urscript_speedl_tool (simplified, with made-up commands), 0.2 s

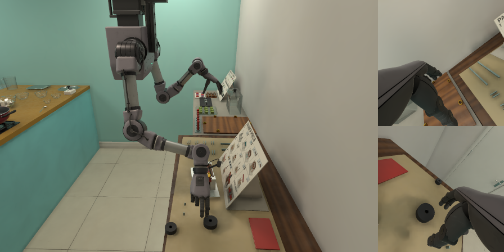R 64 704 739, 0 100 1, -1 1 -100, 76, tips 15 1 124, 25 92 125, 5 93 126, -11 40 66, -27 38 59. L 162 452 1558, 0 100 0, -100 0 4, 96, tips 15 12 123, 26 -105 124, 5 -106 125, -16 -106 122, -40 -102 103. Base. Camera 788, 0 41 91, 100 0 0

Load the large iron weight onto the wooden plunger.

right: speedl(in_tool([0.099, 0.084, 0.045, -0.01, 0.02, 0.04]), a=5)
right: rq_move(53)
right: set_thumb([0.000, 0.000, 0.000])
right: set_index([0.000, 0.000, 0.000])
right: set_middle([0.000, 0.000, 0.000])
right: set_ring([0.000, 0.000, 0.000])
right: set_little([0.000, 0.000, 0.000])
left: speedl(in_tool([0.000, 0.000, 0.000, 0.00, 0.00, 0.00]), a=5)
left: rq_move(0)
left: set_thumb([0.000, 0.000, 0.000])
left: set_index([0.000, 0.000, 0.000])
left: set_middle([0.000, 0.000, 0.000])
left: set_ring([0.000, 0.000, 0.000])
left: set_little([0.000, 0.000, 0.000])
set_base([0.000, 0.000, 0.00])
